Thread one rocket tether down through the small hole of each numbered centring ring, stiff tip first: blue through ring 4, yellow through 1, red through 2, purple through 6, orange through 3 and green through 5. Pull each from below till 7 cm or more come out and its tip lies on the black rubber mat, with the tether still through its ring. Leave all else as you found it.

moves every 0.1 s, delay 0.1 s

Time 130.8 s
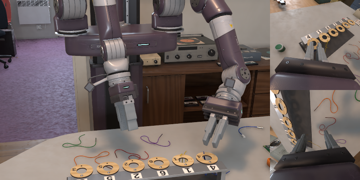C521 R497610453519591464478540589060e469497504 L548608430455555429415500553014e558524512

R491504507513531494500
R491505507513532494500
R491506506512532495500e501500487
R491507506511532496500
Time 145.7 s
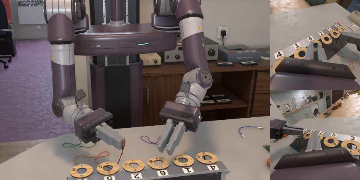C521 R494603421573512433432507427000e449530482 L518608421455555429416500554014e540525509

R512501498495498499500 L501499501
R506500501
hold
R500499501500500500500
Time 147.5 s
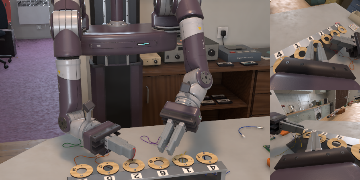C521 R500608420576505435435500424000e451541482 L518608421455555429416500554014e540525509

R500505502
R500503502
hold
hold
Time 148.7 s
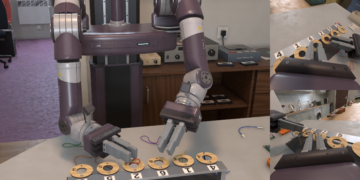C521 R500610420576506435435500424014e451543482 L518608421455555429416500554014e540525509

R495500505511500514500
R495501506515500518500
R493502507516500519500
R491504509515499517500
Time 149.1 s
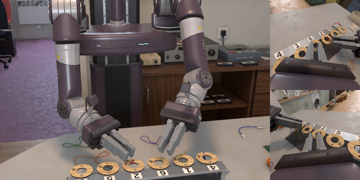C521 R497611422570536439434500424014e452525482 L518608421455554429416500554014e540525509

R487505511511499513500
R482506516
R481503517
R484498515
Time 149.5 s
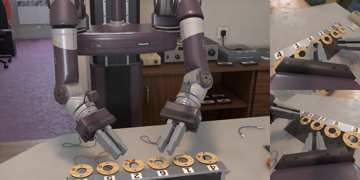C521 R490613428566550443435500424014e449519483 L518608421455554429416500554014e540525509

R490496509500500500500
R497497504
hold
hold
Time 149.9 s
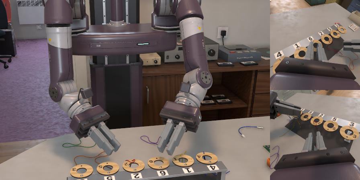C521 R488612430566550444435500424014e447518483 L518608421455555429416500554014e540525509

hold
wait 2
L500499502
L499499507498500500500
L497500514497500502500
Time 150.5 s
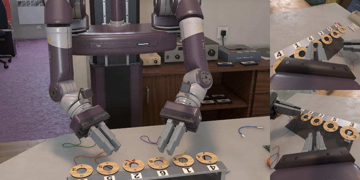C521 R488612430566550444435500424014e447518483 L518608422455554429416500554014e540525509

L493502522494500504500
L490504526490500506500
L487508523486501508500
L484512516484501510500
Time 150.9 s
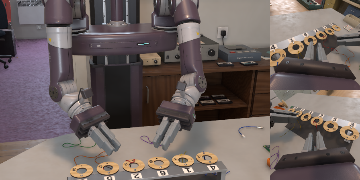C521 R488612430566550444435500424014e447518483 L514610432451540423416500554014e539530515

L481515506483501511500
L480515498483501511500
L480514491484501510500
L480512486487501509500
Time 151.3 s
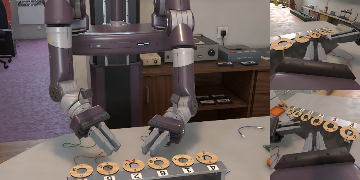C521 R488612430566550443435500424014e447518483 L506616430445514417417500555014e536550515

L480510482492501505500
L481508480
L484504481
L488501484
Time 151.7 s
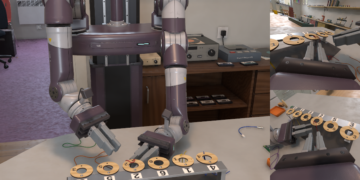C521 R488612430566550443435500424014e447518483 L498620422444505417417500556014e532563513

R500499501 L492500489
L495499494500499500486e496497487
Re500501499 L497499498e498494488
L499498500500500500500
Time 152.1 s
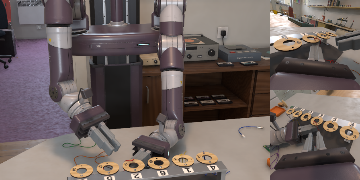C521 R488612430566550444435500424014e447518483 L496620418445505417417500555000e530563509

hold
hold
hold
hold
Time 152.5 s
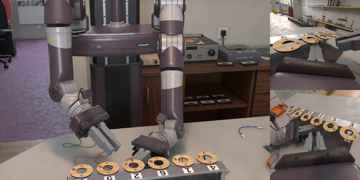C521 R488612430566550444435500424014e447518483 L496620419444505417417500556000e530563509

hold
L501500501
hold
L501499501
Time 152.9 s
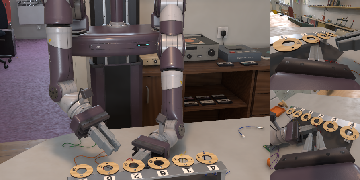C521 R488612430566550444435500424014e447518483 L496620419444505417417500556000e531563509

hold
hold
hold
hold
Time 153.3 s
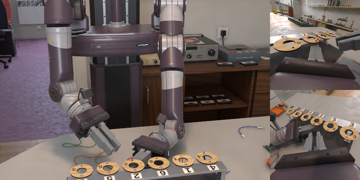C521 R488612430566550444435500424014e447518483 L496620418444505417417500556000e531563509

hold
hold
hold
hold
